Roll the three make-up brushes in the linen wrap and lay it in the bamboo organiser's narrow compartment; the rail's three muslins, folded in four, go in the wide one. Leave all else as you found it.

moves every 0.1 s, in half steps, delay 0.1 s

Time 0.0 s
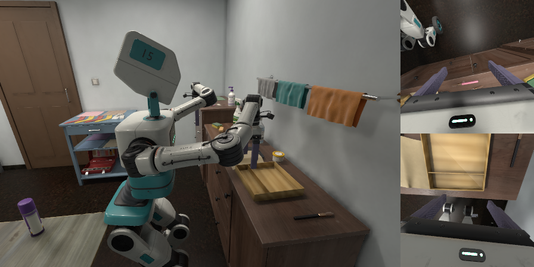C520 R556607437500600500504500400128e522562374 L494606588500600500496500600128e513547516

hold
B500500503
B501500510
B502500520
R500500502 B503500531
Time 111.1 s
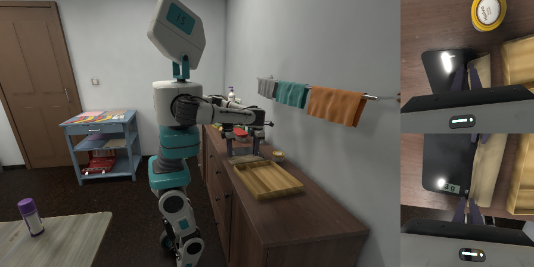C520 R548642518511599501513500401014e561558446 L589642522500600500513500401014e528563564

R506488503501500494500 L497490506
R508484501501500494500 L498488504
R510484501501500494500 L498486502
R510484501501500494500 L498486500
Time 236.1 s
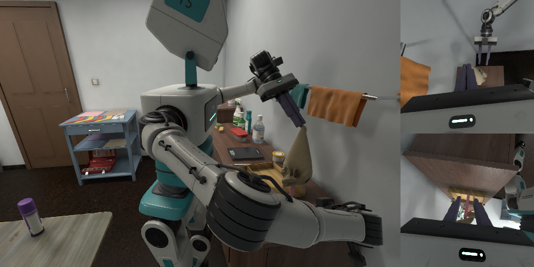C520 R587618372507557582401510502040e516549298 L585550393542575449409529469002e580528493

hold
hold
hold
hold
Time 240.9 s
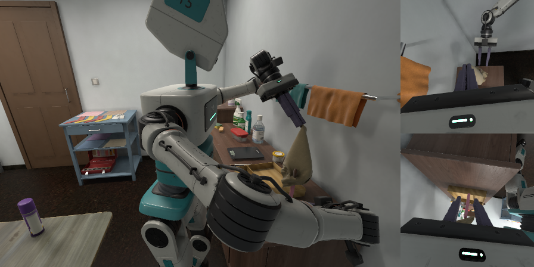C520 R586618376507555583401510502040e516550298 L585550393542575449409529469002e580528493

R496500540508500501500
R496500538508500501500
R496502536506500501500
R496506536
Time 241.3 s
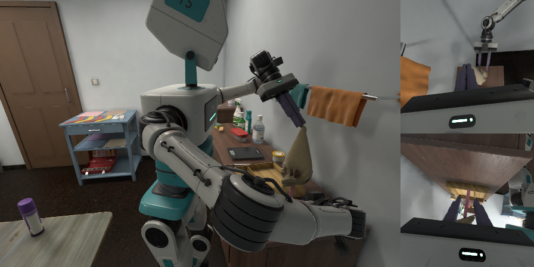C520 R585618384507550586400509503040e518552300 L585550393542575449409529469002e580528493

R500514536
R503518530
R504516521
R502512514
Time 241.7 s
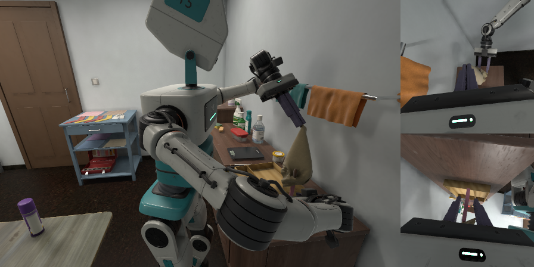C520 R585621392506549587400509502040e521555302 L585551393542575449409529469002e580528493

hold
hold
R500500500500500500460
hold
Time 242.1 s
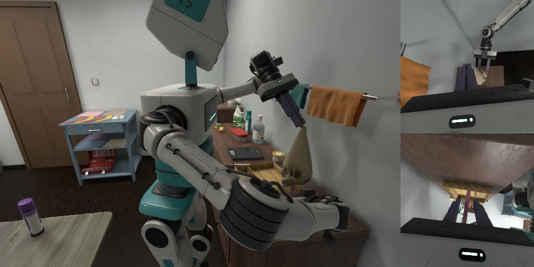C520 R585622393507550587400509503040e521555303 L585550393542575449409529469002e580528493

hold
hold
hold
hold
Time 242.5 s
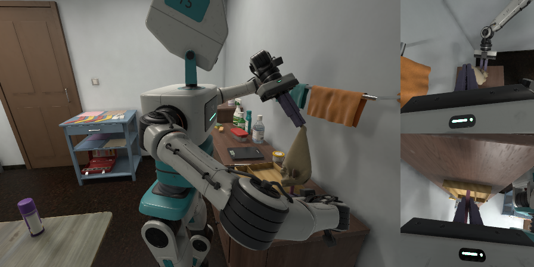C520 R585622393507549587400509503011e521556303 L585550393542575449409529469002e580528493

hold
hold
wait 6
L500498500
R500502500 L500496500
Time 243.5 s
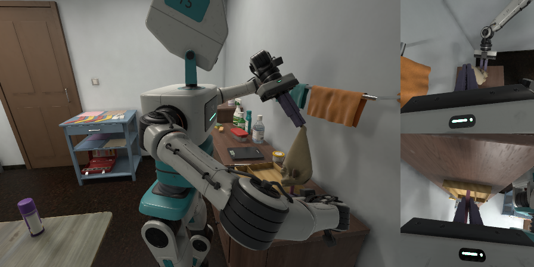C520 R585622393507549587400509503011e521556303 L585550393542575449409529469002e580528493

L500494498
R500502500 L500492498
R500502500 L498492500
R500504500 L498492500
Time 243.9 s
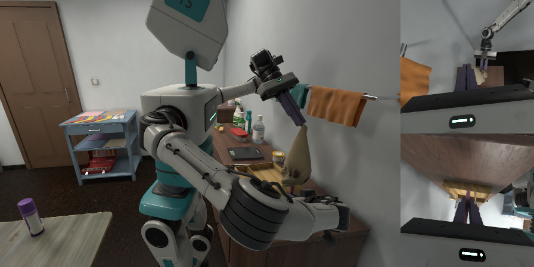C520 R585622393507549587400509503011e521556303 L585549393542575449409529469002e580527492

R500504500 L500492498
L500492498
R500504500 L500492498
L500492500
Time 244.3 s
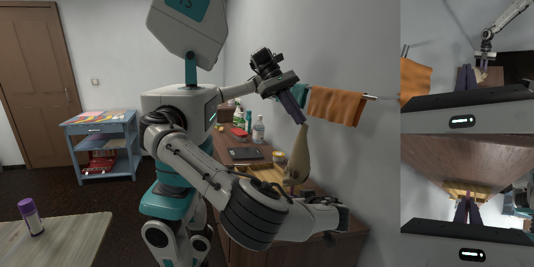C520 R585623393507549587400509502011e521556303 L585548392542575449409529469002e580526492

R500504500 L500492500
L500490500
R500504500 L498490498
L498492498
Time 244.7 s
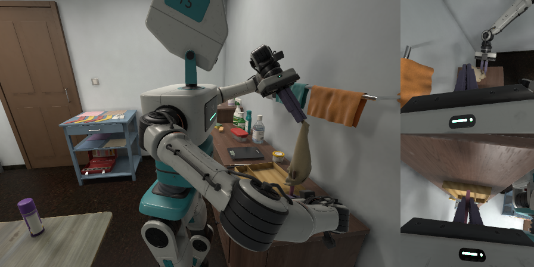C520 R585623393507549587400509503011e521557303 L585546392542575449409529469002e579525491

R500504500 L500492500
R500504500 L500492500
R500504500 L500492498
L500492498
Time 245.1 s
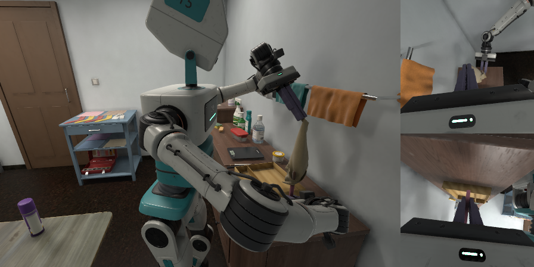C520 R585624393506549587400509503011e522557303 L584544392542576449409529469002e579524491

R500504500 L500490500
R500504500 L500490500
R500504500 L500492498
L498492498
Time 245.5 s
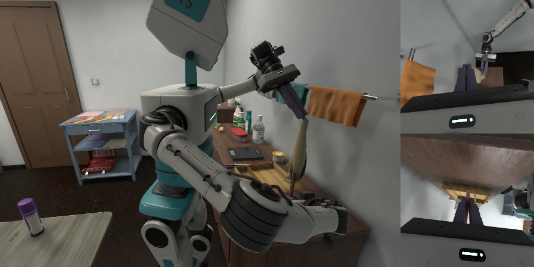C520 R586625393507549587400509503011e522557304 L585543392542575449409529469002e579523490

R500504500 L498492500
L500492500
R500504500 L500492498
L500490498
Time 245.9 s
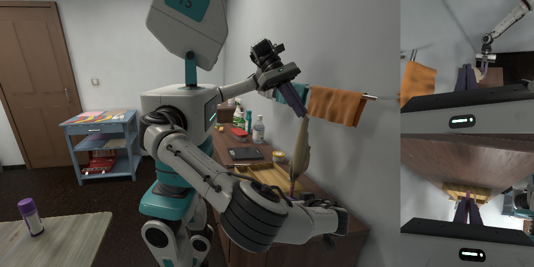C520 R586625393507549587400509503011e522558304 L584541392542575449409529469002e579522490

R500504500 L500490500
L500492500
R500504500 L500492500
R498504500 L498490498
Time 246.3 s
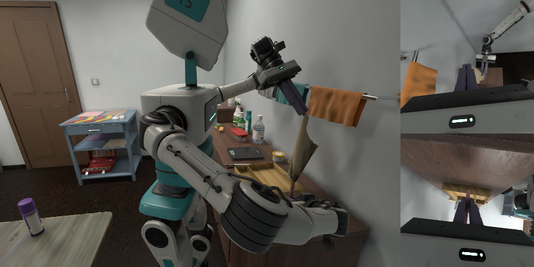C520 R586626393507549587400509502011e522558304 L584539391542576449409529469002e579521489

R498504500 L498490498
R500504500 L500492500
L500492500
R500502500 L500492500
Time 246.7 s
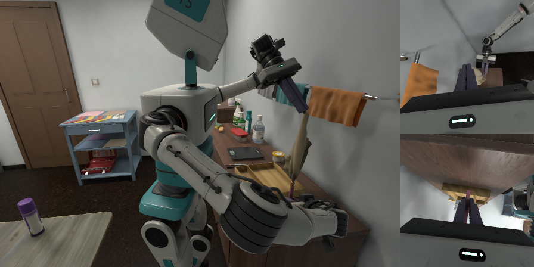C520 R585627393506550587400509502011e522559304 L584537391542575449410529469002e579520489

R500502500 L500494498
R500502500 L500494498
R502502500 L498494500
Re504496502 L498496500
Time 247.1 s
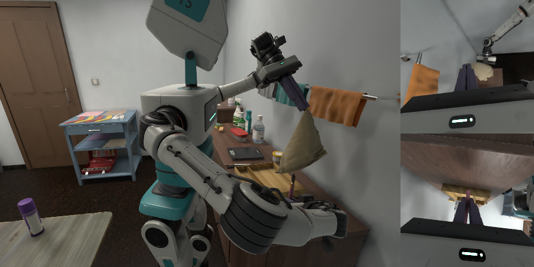C520 R585627393507550587400509503011e522559304 L584536391542575449409529469002e578519488

hold
R500500500
hold
L500500500
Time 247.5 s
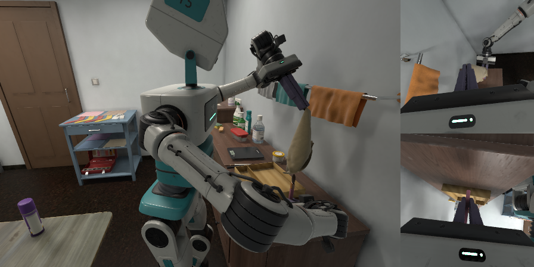C520 R585627393507550587400509503011e522558304 L584535391542575449410529469002e578519488

hold
hold
hold
hold
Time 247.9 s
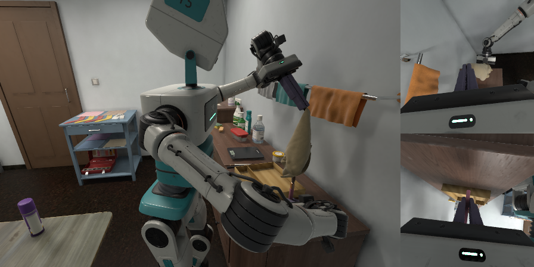C520 R585627393507550587400509503011e522558304 L584535391542575449409529469002e578519488

hold
hold
hold
hold
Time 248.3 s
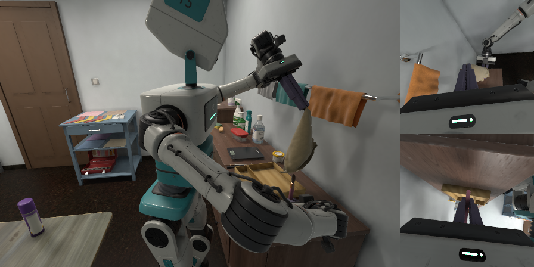C520 R585627393507549587400509503011e522558304 L584535391542575449409529469002e578519488

hold
hold
hold
hold
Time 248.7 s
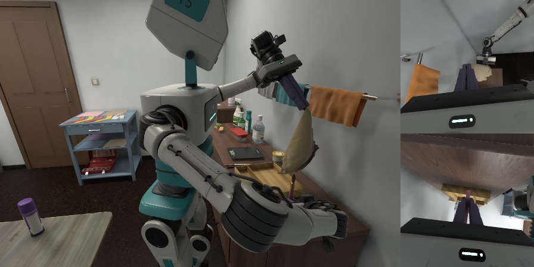C520 R585627393507550587400509503011e522558304 L584535391542575449409529469002e578519488

hold
hold
hold
hold
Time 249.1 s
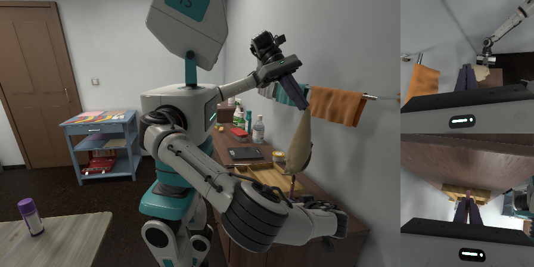C520 R585627393507550587400509503011e522558304 L584535391542575449409529469002e578519488

hold
hold
hold
hold
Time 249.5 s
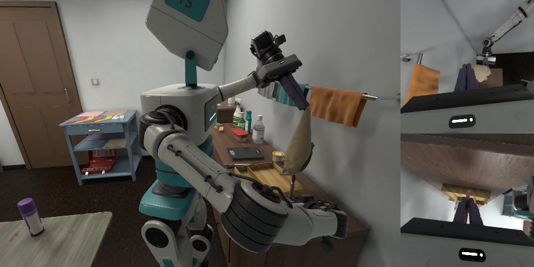C520 R585627393507550587400509503011e522558304 L584535391542575449409529469002e578519488

hold
hold
hold
hold
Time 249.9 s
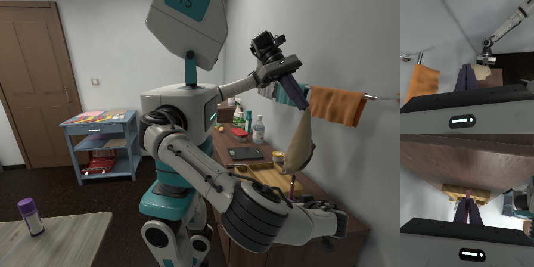C520 R585627393507550587400509503011e522558304 L584535391542575449409529469002e578519488

hold
hold
hold
hold
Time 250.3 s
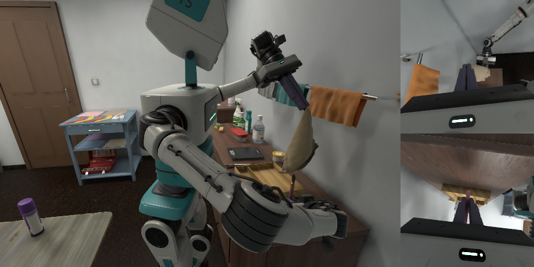C520 R585627393507550587400509503011e522558304 L584535391542575449409529469002e578519488

hold
hold
hold
hold
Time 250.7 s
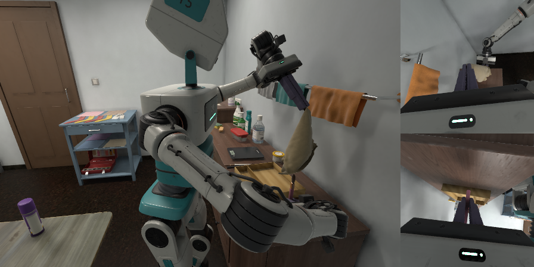C520 R585627393507550587400509503011e522558304 L584535391542575449409529469002e578519488

hold
hold
hold
hold
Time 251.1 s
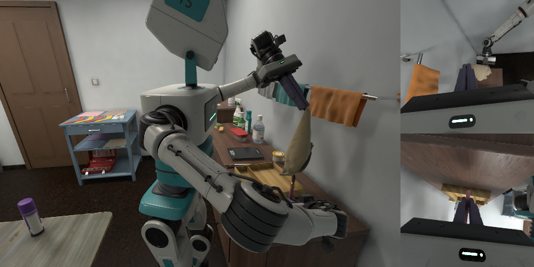C520 R585627393507550587400509503011e522558304 L584535391542575449409529469002e578519488

hold
hold
hold
hold
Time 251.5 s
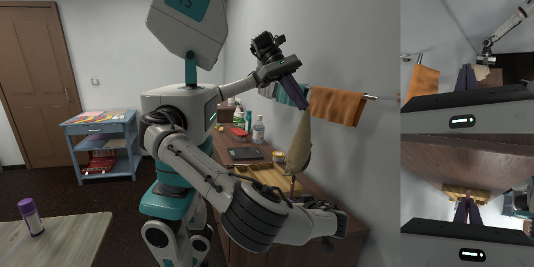C520 R585627393507550587400509503011e522558304 L584535391542575449409529469002e578519488

hold
hold
hold
hold
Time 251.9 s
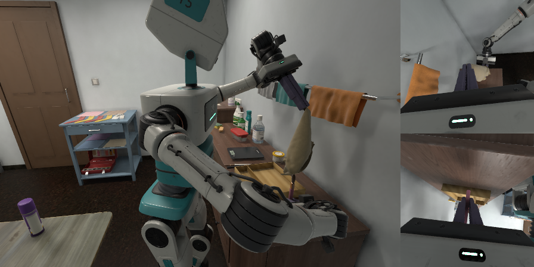C520 R585627393507550587400509503011e522558304 L584535391542575449409529469002e578519488

hold
hold
hold
hold
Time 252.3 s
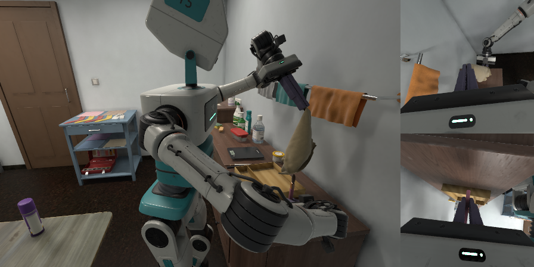C520 R585627393507550587400509503011e522558304 L584535391542575449409529469002e578519488

hold
hold
hold
hold
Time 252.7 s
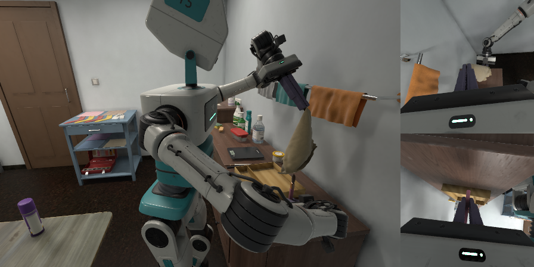C520 R585627393507550587400509503011e522558304 L584535391542575449409529469002e578519488

hold
hold
hold
hold
